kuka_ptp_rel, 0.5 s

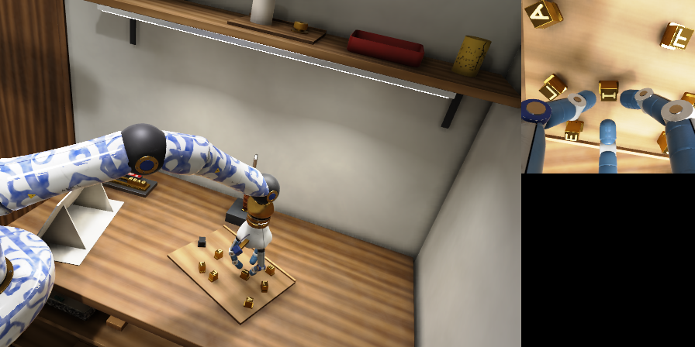R joints 35 66 12 57 -13 58 -90, 594 -300 49, 0 0 -100, 40 92 0, 29, tips 0 -22 146, 20 11 147, -20 11 146. Torso joints 553. Base. Camera -107 -688 801, 75 43 -50, 57 -80 17

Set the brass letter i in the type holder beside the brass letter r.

PTP_REL {A1 -0.23, A2 1.68, A3 -0.17, A4 -0.64, A5 -0.14, A6 -1.06, A7 0.11}
GRIP(17.5)
SET_thumb({thumb_x 0.0, thumb_y 8.1, thumb_z -0.1})
SET_index({index_x -4.9, index_y -2.9, index_z -1.1})
SET_middle({middle_x 7.3, middle_y -4.1, middle_z -0.1})
